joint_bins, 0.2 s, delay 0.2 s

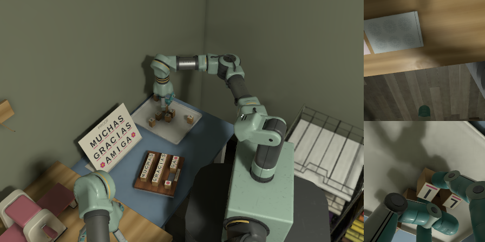R joints 95 71 -94 88 -124 110 -2, 464 -505 56, 0 0 -100, -96 29 0, 28, tips 0 27 106, 17 8 148, -18 10 147. L joints 126 46 -100 111 -102 120 -67, 411 225 248, 0 0 -100, 0 -100 0, 142, tips 0 82 147, 71 -41 147, -71 -41 147. Torso joints 256. Base. Camera 119 580 1161, 16 -66 -73, -97 -23 0

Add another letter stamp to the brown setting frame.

134 128 131 142 125 140 149 24 128 128 128 128 128 128 128 128 128 128 128 128 128 128 128 128 255 128 128 128 128 128 128 128 128 128 128 128 128 128
